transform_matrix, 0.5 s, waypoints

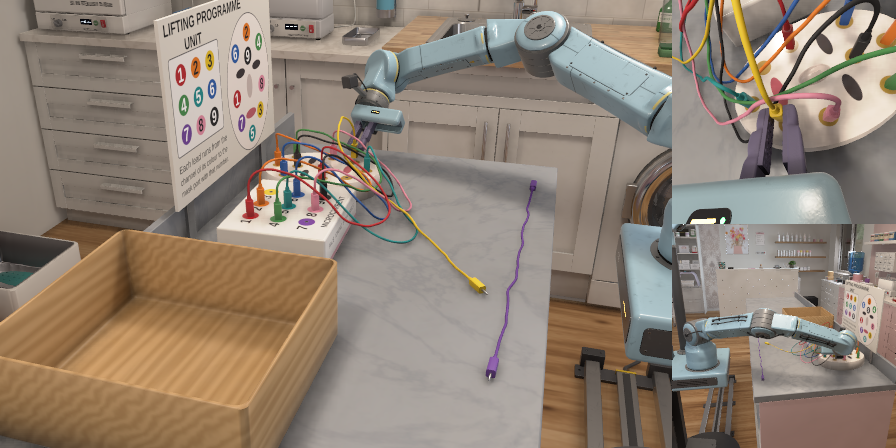R 698 -145 78, 15 80 -58, 98 -18 1, 11. Base. Camera 341 1142 554, 26 -86 -44, -96 -29 0
matrix: 0.099 0.984 0.150 0.698 0.568 -0.180 0.803 -0.145 0.817 0.005 -0.576 0.078; gripper: 0.011
base: 0.000 0.000 0.000

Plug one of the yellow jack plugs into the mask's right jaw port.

matrix: 0.100 0.984 0.149 0.700 0.568 -0.179 0.803 -0.153 0.817 0.004 -0.576 0.079; gripper: 0.000
